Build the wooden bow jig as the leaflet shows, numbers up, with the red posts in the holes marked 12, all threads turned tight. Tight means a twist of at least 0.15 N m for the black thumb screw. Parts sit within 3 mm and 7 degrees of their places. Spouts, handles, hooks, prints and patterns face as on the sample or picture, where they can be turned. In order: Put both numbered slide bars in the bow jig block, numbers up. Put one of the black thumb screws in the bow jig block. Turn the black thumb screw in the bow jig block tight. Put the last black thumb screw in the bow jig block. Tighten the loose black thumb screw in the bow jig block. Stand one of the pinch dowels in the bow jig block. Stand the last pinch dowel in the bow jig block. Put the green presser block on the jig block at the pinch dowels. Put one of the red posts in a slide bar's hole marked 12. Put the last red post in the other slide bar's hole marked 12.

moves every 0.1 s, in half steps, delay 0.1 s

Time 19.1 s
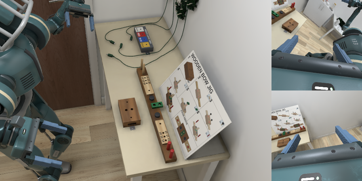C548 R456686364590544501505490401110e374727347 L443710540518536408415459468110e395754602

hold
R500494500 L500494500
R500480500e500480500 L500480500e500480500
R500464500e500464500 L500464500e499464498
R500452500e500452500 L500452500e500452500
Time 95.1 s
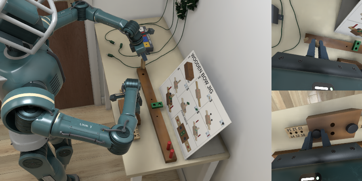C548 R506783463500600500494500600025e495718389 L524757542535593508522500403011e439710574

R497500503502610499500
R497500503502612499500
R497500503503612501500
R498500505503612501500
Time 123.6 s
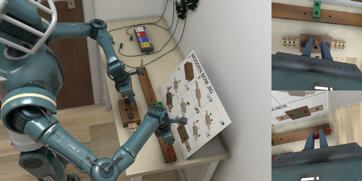C548 R549771423534594507521500402015e483720360 L510760481535594504510500401026e461714550

L538450599500494500500
L534466610502494499500
L527486615502494499500
L520506618500494500500
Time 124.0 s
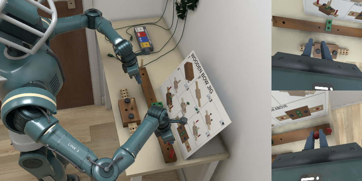C548 R549771423534594507521500402015e483720360 L517751503535593505515500401026e453709562

L513522621500494500500
L510530620500494500500
L509532617500494500500
L508534615502494499500
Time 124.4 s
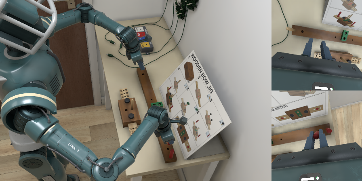C548 R549771423534594507521500402015e483720360 L520756532535593507519500402026e441710573

L507536609502494499500
L506538583
L504542553500498500500
L502546528
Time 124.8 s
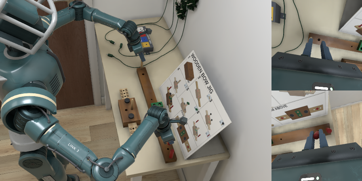C548 R549771423534594507521500402015e483720360 L521763549535593508522500402026e434712577

L500548515e496510500
L500542504
L500534500
R500502500 L499520498
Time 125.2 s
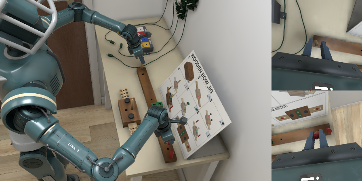C548 R549771423534594507521500402015e483720360 L521772552535593508522500403026e434715577

L500506500
hold
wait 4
R498498501
hold
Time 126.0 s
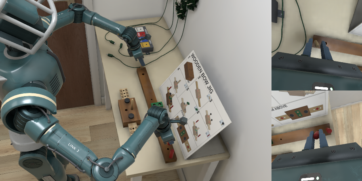C548 R549771423534594507521500402015e483720360 L521774552535593508523500403026e434715576

hold
hold
L500502500500498500491
L500504500498498501474
hold
